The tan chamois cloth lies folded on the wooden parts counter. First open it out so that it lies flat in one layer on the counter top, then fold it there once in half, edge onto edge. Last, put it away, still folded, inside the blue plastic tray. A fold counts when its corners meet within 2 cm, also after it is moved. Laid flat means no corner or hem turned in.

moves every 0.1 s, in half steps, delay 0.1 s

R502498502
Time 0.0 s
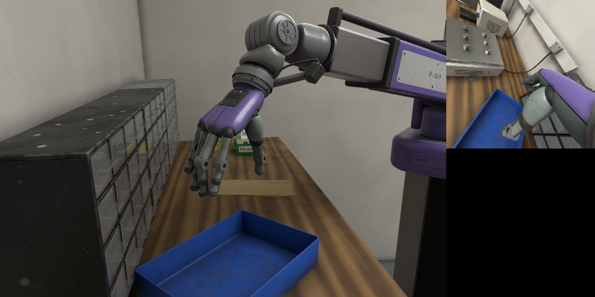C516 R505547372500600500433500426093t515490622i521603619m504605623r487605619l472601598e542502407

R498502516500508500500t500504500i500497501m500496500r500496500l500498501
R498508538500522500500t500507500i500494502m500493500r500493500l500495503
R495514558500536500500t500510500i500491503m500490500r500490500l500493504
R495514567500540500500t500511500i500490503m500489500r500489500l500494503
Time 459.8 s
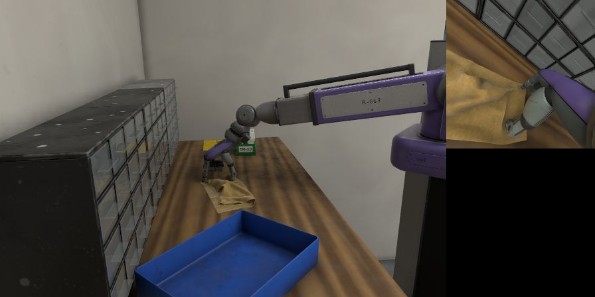C516 R493603517502600499400502502046t515503621i516591622m507537587r491531578l482532570e542548511

R494502499t501523498i501476500m500498496r500499496l502499496
R492504498t501514498m500498496r500499496l502500496
R492504498t500509499i501488498m500498496r500499496l502500496
R492504500t500502500i501496499m500499496r500499496l501499496
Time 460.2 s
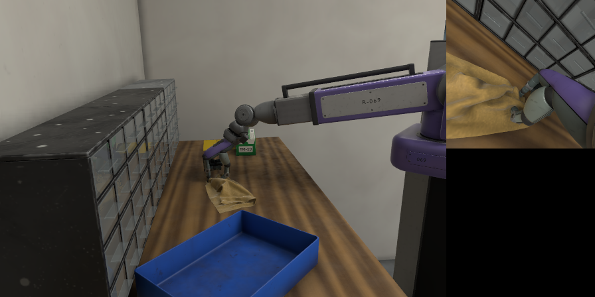C516 R491602517502600499400502502008t516528620i516567623m507534582r491530575l483531566e541548511

R494504501t499499501i500499500m500499496r500499496l501499496
R494502499m500499496r500499496
R494502499r500499496l500501499
Rt500501500i499502500m500501499r500500498l500501502
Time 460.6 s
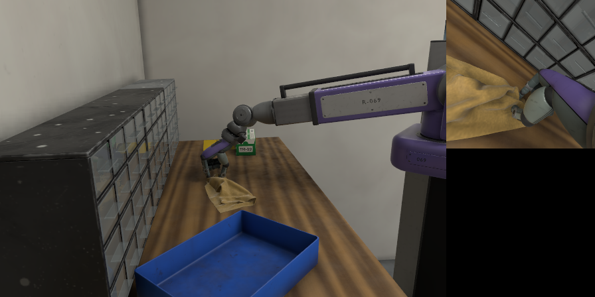C516 R490603517502600499400502502003t516529621i517562622m507533577r492529570l484530561e540548512

Rt500503501i499500500m500501502r500501500l500501504
Rt500502501i499501500m500502504r500501502l500501505
R498502500m500501505r500501503l500501505
Rt500501500m500501505r500501503l500501505
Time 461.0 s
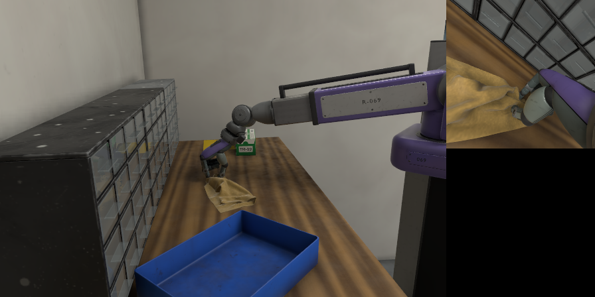C516 R489602517502600499400502502003t515530621i516562622m507533578r492530571l483531563e539548512

Rt500502500m500501504
Rr500500501l500500503
Rm500501502r500500501
R500504498500500498500l500500502
R498504498501500496500m500501502l500501502
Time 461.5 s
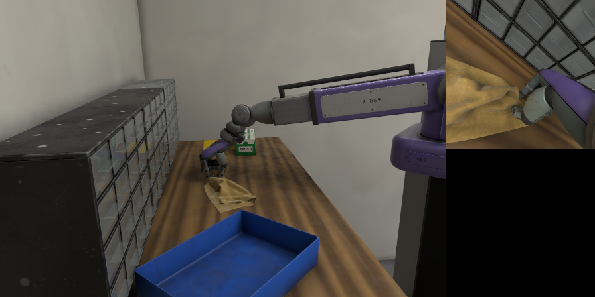C516 R489602517502600499400502502003t515530622i516562622m507535583r492530575l482531567e539548512

R498504500501500496500
hold
Rr499500500
R500502498l500500501
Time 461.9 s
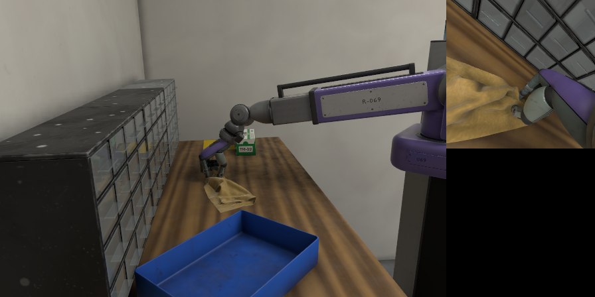C516 R489602517504600500400504502003t515531622i516562622m507536585r491531577l482532569e538547512

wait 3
R500500500t500501500
Rt500496501i500505501r501500500l501500501
R500498500t499489500i499513501m500500501r500500501
R500496498t499485500i499517501m499501502l501501502
R500494498t500487500i499516500
R498494500i500512499
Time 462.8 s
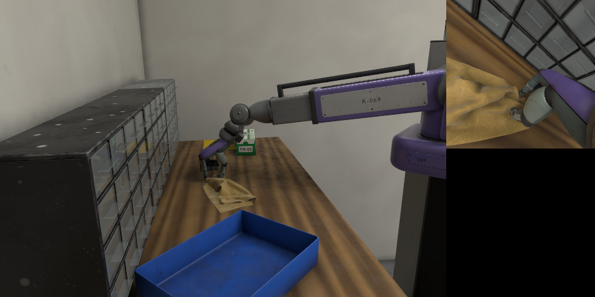C516 R489602517504600500400504502016t515523622i515572623m507536586r491531578l482532570e538547512

R498492500l500500501
R500492500i500501500
R500488498i500498500
R500484500
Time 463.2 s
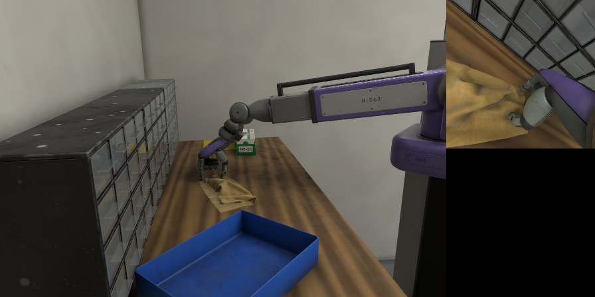C516 R489601517504600500400504502030t515515622i515583623m506537587r491531578l482532570e538546512

R498478500i500498500
R500474500
R502466498
R504464499
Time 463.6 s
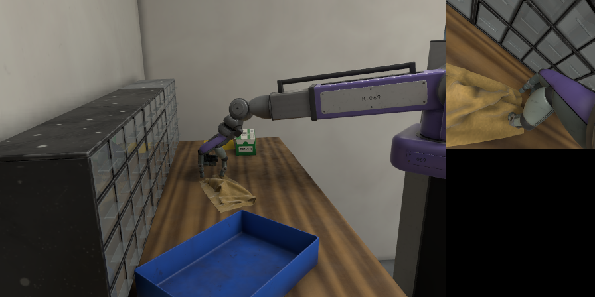C516 R488597517504600500400504502029t515515622i515580623m506537587r491531578l481532570e537543512

R504474499
hold
hold
R500498500
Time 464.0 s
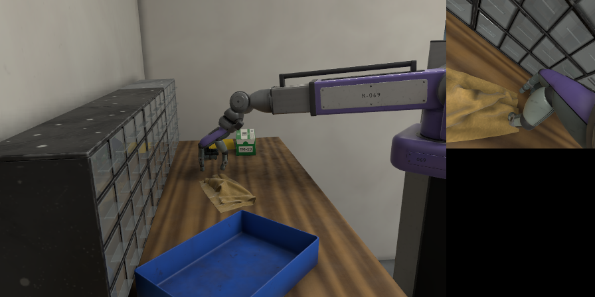C516 R489593517504600500400504502029t515515622i515580623m506537587r491531578l481532570e538539511

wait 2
R508492493500514498500
R513486489503528497500
R518480485505538495500
R518480485507538495500
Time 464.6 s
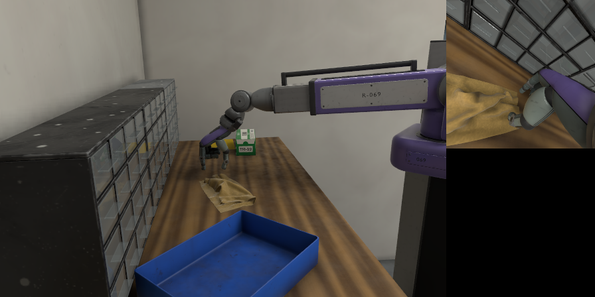C516 R490591516506600500401506513029t515515622i515580623m506537587r491531578l481532570e539538509

R517480487508538493500
R515480487508538493500
R515480487508540493500
R516480485507538495500
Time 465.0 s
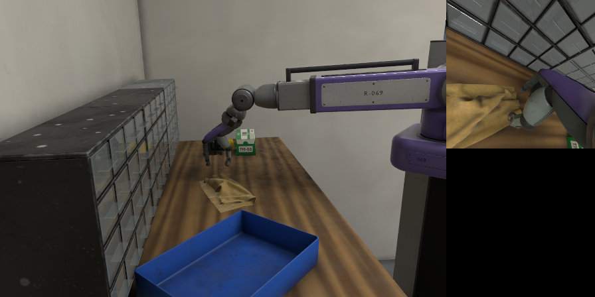C516 R493588514509600502407508535029t515515622i515580623m506537587r491531578l481532570e540534500

R518480485505538495500
R518480485505538495500
R515482487505538495500
R515482489507536495500
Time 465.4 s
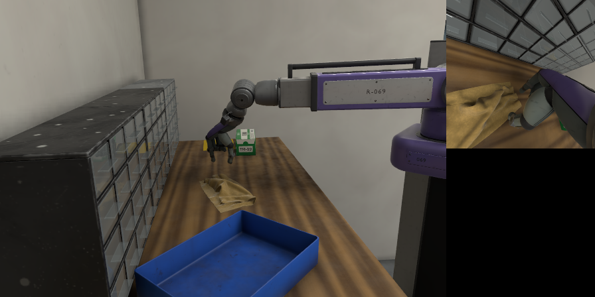C516 R497584511514599503421509561029t515515622i515580623m506537587r491531578l481532570e539531492

R510488492505524497500
hold
R500498498500502498500
hold
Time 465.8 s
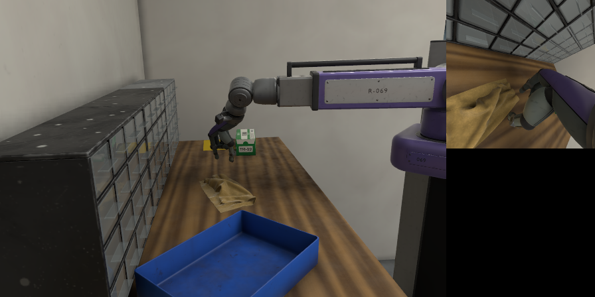C516 R499582510516599504431508572029t515515622i515580623m506537587r491531578l481532570e538529487

hold
R502500500i500501500
Rt500494501i501507500m500504507r500501505l501501501
Rt500486501i503515498m498524528r499510524l499505514
Rt500479500i503520496m498544534r496538541l494524531
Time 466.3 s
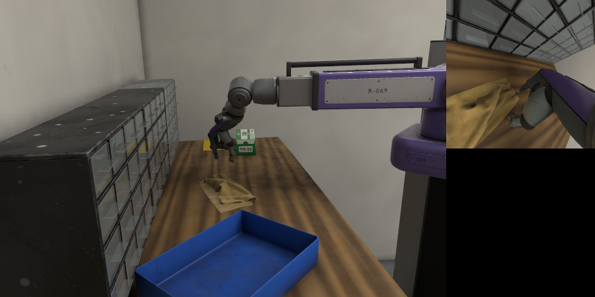C516 R499582510516599504431509572034t515512623i516584623m506538591r491531581l482532571e537529487

Rt500481499i505517496m498556527r495564536l490552531
Rt500487499m500542512r496558520l491559517
Rt500494499m500525502r500542502l493546500
Rm500514500r502519497l500521495
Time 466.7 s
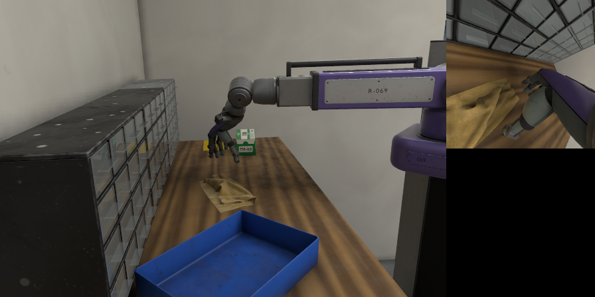C516 R499582510516599504431509571093t515491622i521603619m504594624r486592622l472585605e537529487

Rm500509499l501510495
R498500502500492500500t500503500i500497501m500496500r501499499l502496502
R492504508502478502500t500507500i500494502m500489500r500493499l500492504
R489508514503464503500t500510500i500491503r500490500l500494503
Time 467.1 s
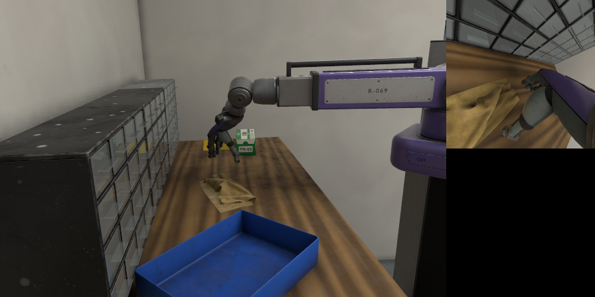C516 R498582510516599504428509569093t515492622i521603619m504601623r488603620l472597601e537529487

R488510518505458503500t500511500i500490503m500490500r500489500l500495502
R488508518505458503500t500511500i500490503m500491500r500489500l500495502
R486508517505460505500t500511500i500489502m500489500r500489500l500492503
R486508517503460505500t500510500i500489501m500489500r500490500l500491503
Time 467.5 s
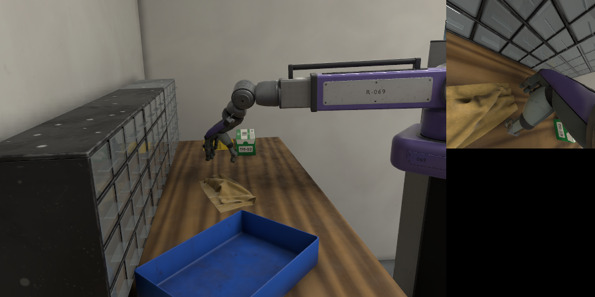C516 R495584514512599511412505548069t515504622i521591623m504587623r488589620l472589604e540531492

R488510516503458505500t500508500i500489500m500495500r500490500l501496501
R488510518505458503500t500507500i500492500m500495500r500496500l501496501
R488510516505460503500t500506500i500499500r500496500l500497501
R488512516505460503500i500498500
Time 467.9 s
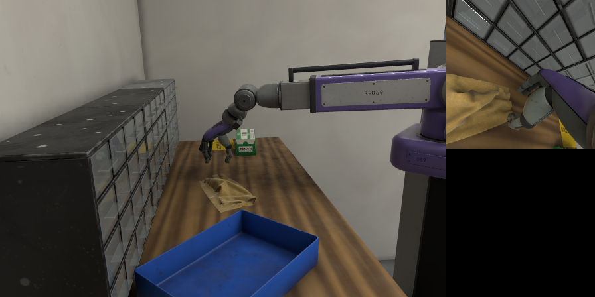C516 R492586517506598517402502522049t515515622i521578623m504579623r488580620l473582606e542534499

R491514514503458505500t500500499
R491516514503458505500t500501500i500499500
R493520511505458505500t500499500
R496522509505460503500t500504499i500498499m500498499
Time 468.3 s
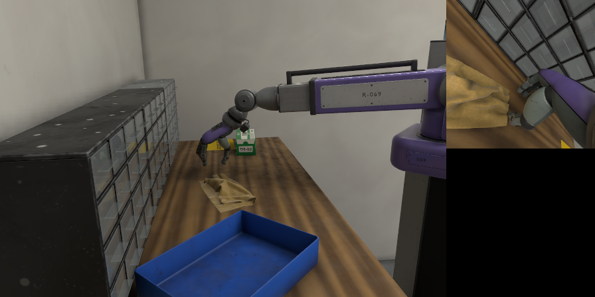C516 R490588520499598520400500498046t515517622i521577623m504577623r488578620l472579607e542537506

R499524504505458503500t500499500i500499500m500500499
R500526502503464503500t500501500
R500528500502476502500m500501500
R502522500502488500500
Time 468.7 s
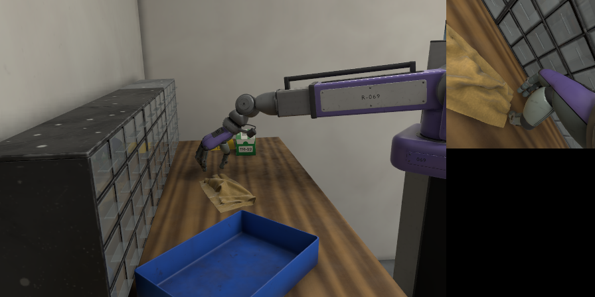C516 R489593521491597522404498471044t515518622i521577623m504577622r488578620l472579607e542541512

hold
hold
hold
R500508500
R500518500
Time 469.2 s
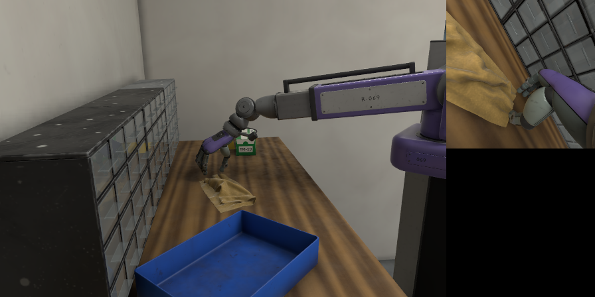C516 R489596521490597522406498466044t515518622i521577623m504577623r488578620l472579607e542544514

R500524500
R500522498500500502500
R500516498
R500510500
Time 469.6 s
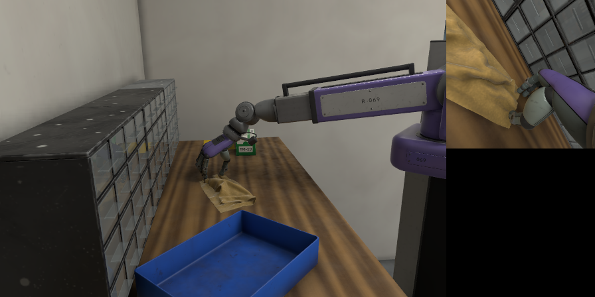C516 R489600521490597522406498466044t515518622i521577623m504577623r488578620l472579607e542547514

R500504500
R500504498
R500504498
R500504498
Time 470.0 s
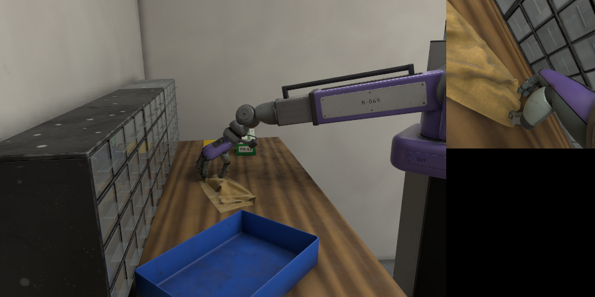C516 R489602522489597522406497466044t515518622i521577623m504577623r488578620l472579607e542549514

hold
R500504500
hold
Rt501500500
hold
R500504500500500498500i500500499
R500504500501500496500
Rt501499501
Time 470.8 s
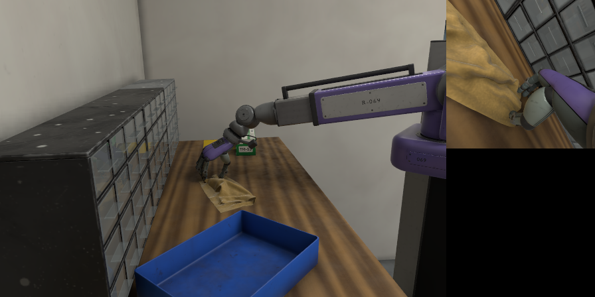C516 R489602521490597522406498466044t515518622i521577623m504577623r488578620l472579607e542549514

hold
hold
R502502500t501494500i500504500m500504500r500504500l500504499
R506504501t502489500i500508500m500508500r500507500l500507498
R508504502500502500500t502484500i500510501m500511500r500510500l501508498
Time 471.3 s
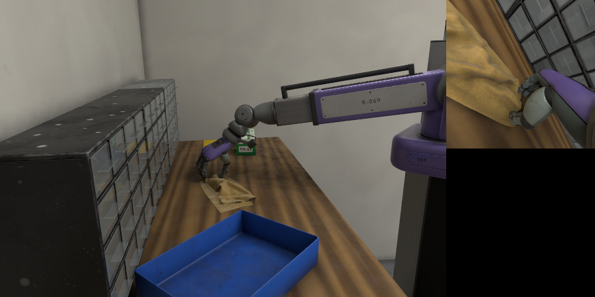C516 R489602521492597522406500466046t515517622i521579622m504579623r488580620l472581607e541548514

R508502502t502481499i500515499m500511500r500511500l501508497
R508502502500504500500t502479499i500517497m500511500r500511500l500508497
R508502502t502482498i500516496m500509500r500509500l499508497
R508502502500504500500t502487498i500512496
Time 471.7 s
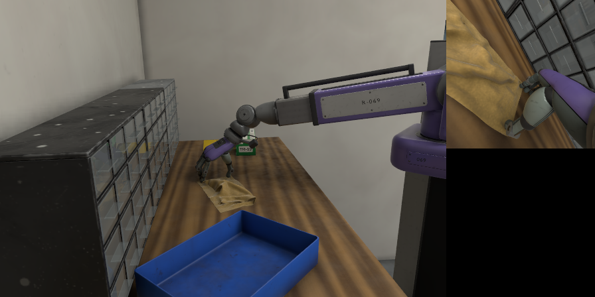C516 R491602522492597522405500468081t515498621i521596621m504592623r488593620l472591603e543548513

R508502502t501493499i500503499m500502500
R508500500500502500500t500498500i500495501
R508498500500502500500t500502501i500493502
R508498500t500505501i500494502
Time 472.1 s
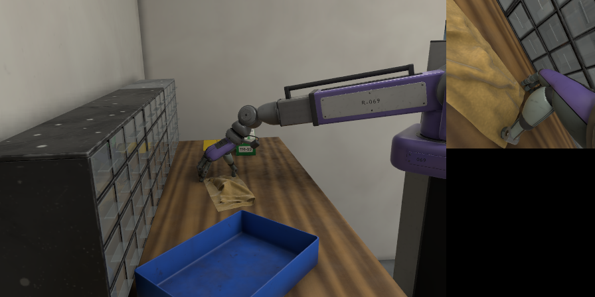C516 R492603522492597523405500469093t516488620i521601620m504596623r487596620l472595602e544549513

R508500502500504500500t500506501
R506500499t500507501
R506500499t500511502i500501500m500497500r500499499l501498501
R504500499500502500500t500518502i500497501m500494500r500495499l501497501
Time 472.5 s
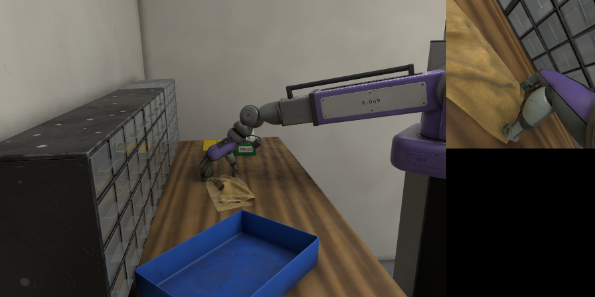C516 R494603522493597523404500471086t515495621i521596621m504596623r487596620l472595602e545548513

Rt501521501i500494501m500493500l500496502
R498502498500502502500t501515500i500495501r500495500l500497501
R498502498t502507500m500496500r500495500l500496501
Ri500498501m500495500r500493500l500494502
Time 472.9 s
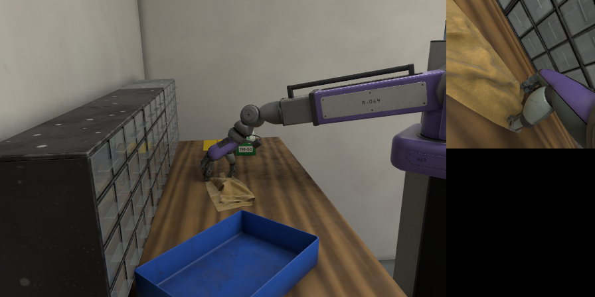C516 R494602522494597523404500472064t513511622i521591622m504589623r488591619l472591604e546548513

Rt502500500r500494500
Rr500495500l500496502
R500500500t502499500m500498500r500497500l500497501
R500496500t502499500r500497500
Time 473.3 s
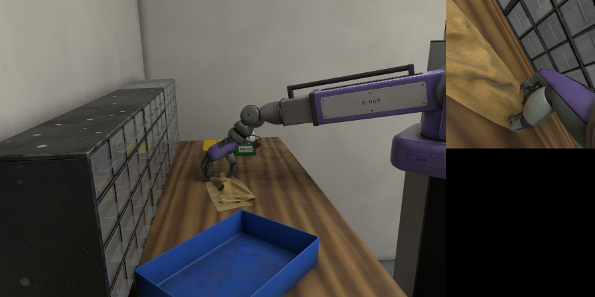C516 R494602522493597523404500472062t513510622i521589623m504585623r488584619l472585606e546548512

R500490500
R500482498m500499500r500498500l500498500
R500480498i500499500m500499500
Rt500496500i501500500m500506500r500508500l500507498
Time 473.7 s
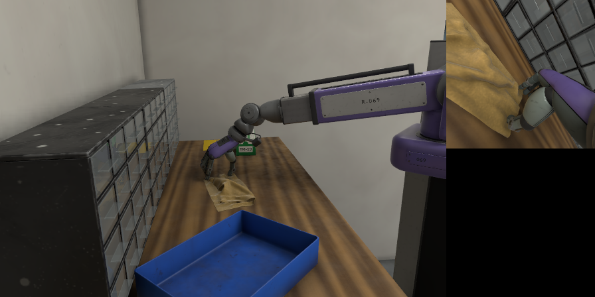C516 R494600522493597523404500472062t515510622i521589623m504584623r488581619l472583606e546547512

Rt500492500i500504499m500510500r500512500l500511497
Rt500490500i500507499m500512500r500512500l500512496
Rr500508500
Rr500505500
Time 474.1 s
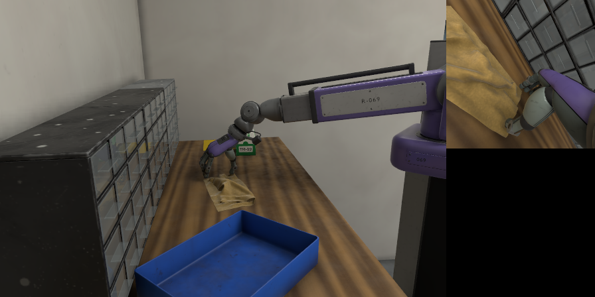C516 R494599522493597523404499472077t515502622i521593622m504594623r488593619l472593603e546546512

Rt500501500m500499500r500498500l500499500
R502496500500498500500t500506500i500496501m500494500r500493500l500496502
R505492503500496498500t500509500i500493501m500491500r500489500l500493503
R507490504500496498500t500511500i500490501m500489500r500489500
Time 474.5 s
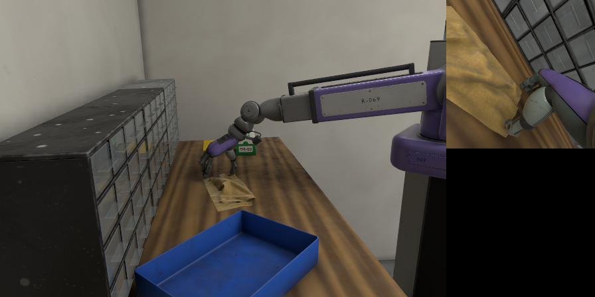C516 R494599522493597523404500472075t515503622i521594622m504592623r488591619l472592603e546546513

R507490504502496498500t500510500i500489501m500489500r500489500l501493502
R507492504502494498500t500507500i500489500m500489500r500494500l501492502
R507492506503494497500t500505500i500493500m500495500r500495500l501490502
R505492503t500505500i500495500m500495500r500496500l500493502
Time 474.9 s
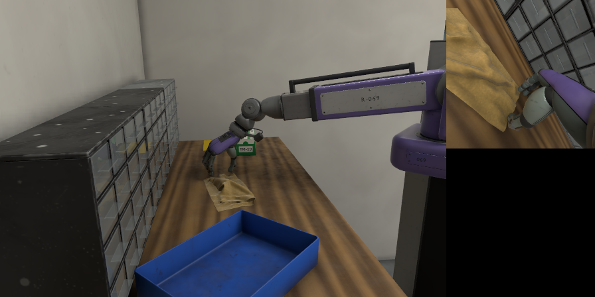C516 R495598523493597524405501469053t515513622i521582623m504581623r488580619l472585606e547544514

Rt500506500i500496500m500497500l499500500
Rt500499499l500499500
Rt500496500i500499500m500499500l500499500
Rt500499500i500499500
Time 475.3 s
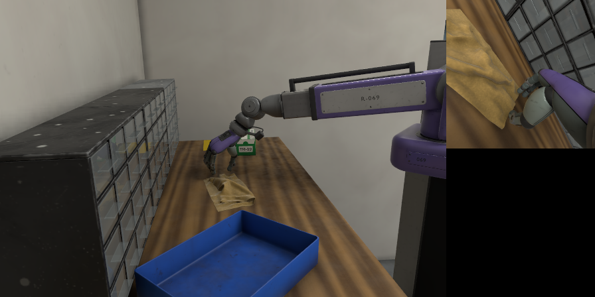C516 R496597524494597524405502468043t515518622i521576623m504575623r488576619l472579607e547543514

Rt500502500
Rt500504500
Rt500504499i500498500m500498500
Rt501511498i500493499m500496499
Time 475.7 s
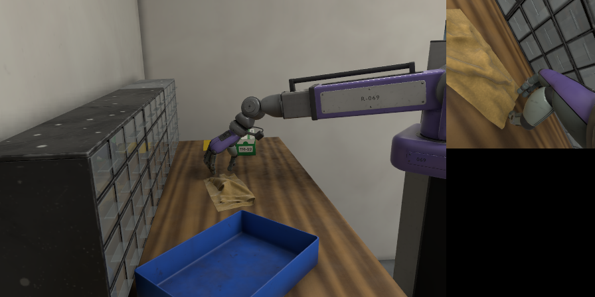C516 R496597524494597524405502468043t515518622i521575623m504575623r488576619l472578607e547543514

R501492496498502500500t500501500i501500500m500499500
R502476490495506497500i500502500m500501500l500499500
R503462476492510492500t499496501
R502460453488514489500
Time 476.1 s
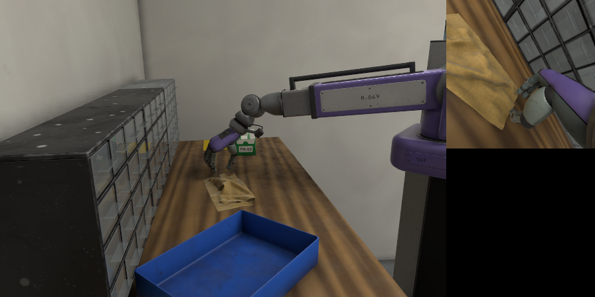C516 R496595523495597523405503469036t515522621i521573623m504573623r488576619l472578607e547542514

R503466431487518487500m500501500l501498500
R504482419487520487500
R505492413485520486500
R504500411485520484500
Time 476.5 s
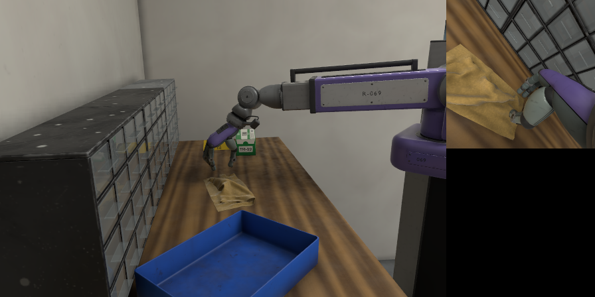C516 R497589509506599513402509481040t515520622i521575623m504575623r488576619l473575607e544535505

R503502413485518486500
R502504416486514489500
R504504425490510492500
R505502442495506495500
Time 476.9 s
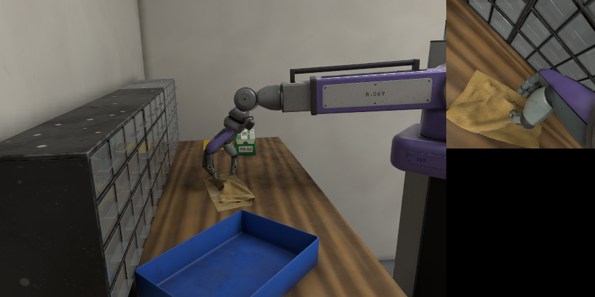C516 R498590494515599504402515490040t515520622i521575623m504575623r488576619l473575607e542534494

R503500458
R503500478
hold
hold
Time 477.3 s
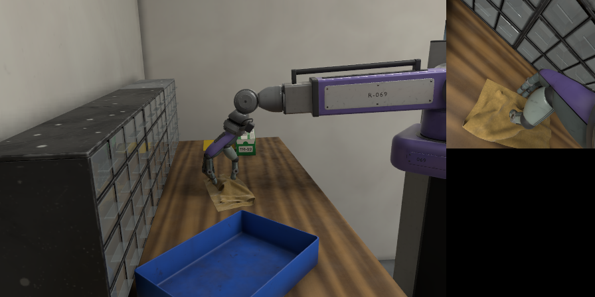C516 R498590485518598501402518492040t515520622i521575623m504575623r488576619l473575607e541534487

R500498500
Rt500498500i500501500m500501500r500501500l500501500
R498500498501488504500t500495500i500504500m500504500r500504500l500504500
R498502498501474506500t500496500
R498504498502462511500t500497500
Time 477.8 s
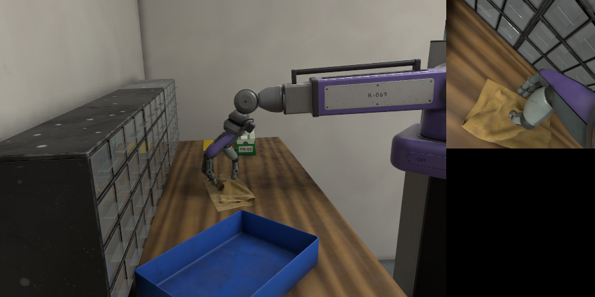C516 R498590485516599502402516488045t515518622i521577623m504577623r488578619l473578607e541534487

R498504500502460511500l499503499
R498504498502460511500
R497504497502460511500
R497504497500460510500l500499500
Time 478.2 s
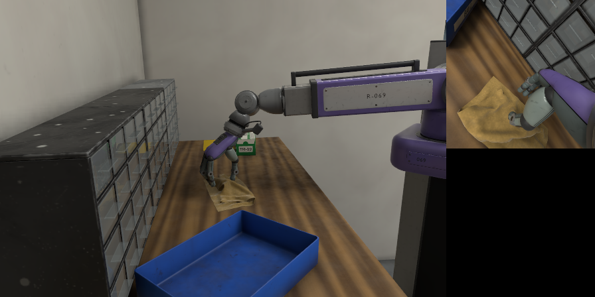C516 R497591485508599507408510463048t515516622i521579623m504579623r488580619l472581606e542536490

R498504500500462510500l501498501
R498504500502462511500
R498504498502462511500
R498504498502460509500l500502500
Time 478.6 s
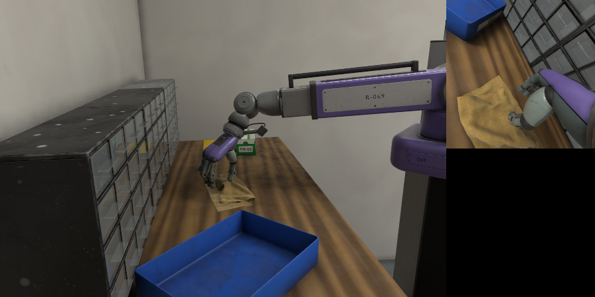C516 R496592485499600509420504440048t515516622i521579623m504579623r488580619l473579607e541538494

R498504500502460509500
R498504500502460511500
R496504499500462510500
R498504498500460510500
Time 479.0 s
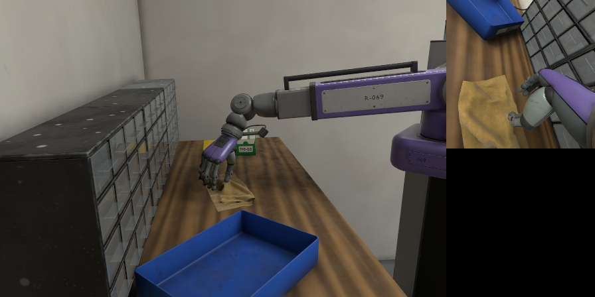C516 R495593484490599508439501421048t515516622i521579623m504579623r488580619l473581606e539540498

R498504500502460511500
R498504500502460511500
R496504499502462509500
R496504499502462509500
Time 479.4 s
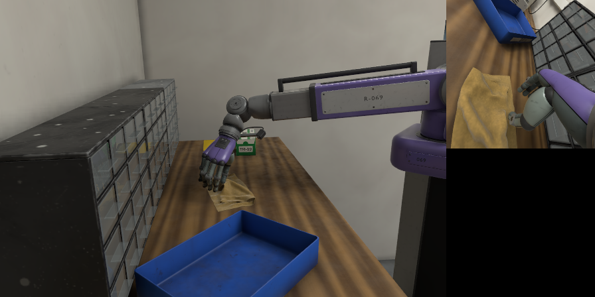C516 R495594484481598505462498408048t515516622i521579623m504579623r488580619l473581606e536542501

R496504499502462509500
R498504500500460510500
R498504500500460510500
R498504500502462511500
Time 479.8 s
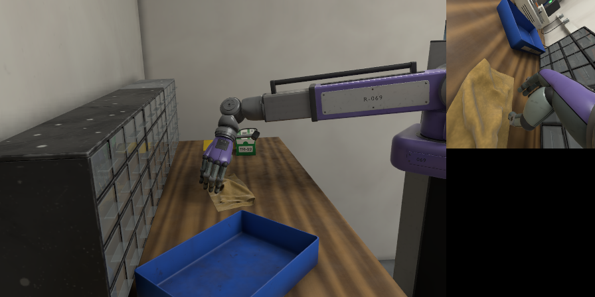C516 R494595484474596500488497401048t515516622i521579623m504579623r488580619l473581606e531543504

R496504499502462509500
R498506502502460509500
R496506501502462509500
R498504500501472506500
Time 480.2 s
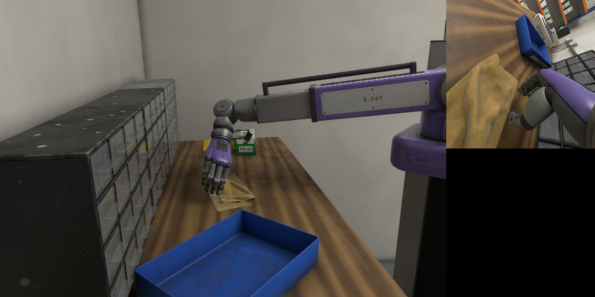C516 R493596484468595494514498401048t515516622i521579623m504579623r488580619l473581606e526544506

hold
hold
hold
R502506500
R502512500502502500500
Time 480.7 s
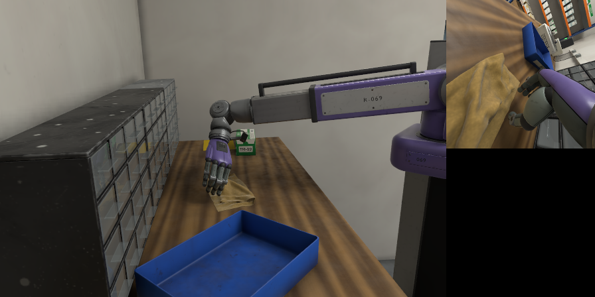C516 R492596484467594491523499403048t515516622i521579623m504579623r488580619l473581606e523545507

R502518500
R504516501500502500500
R504514501500502500500
R504510501
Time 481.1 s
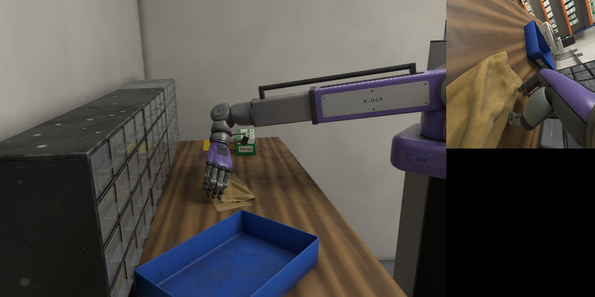C516 R493600484467594492522499402048t515516622i521579623m504579623r488580619l473581606e523547507

R502508500
R502506500
R502506498
R504504499
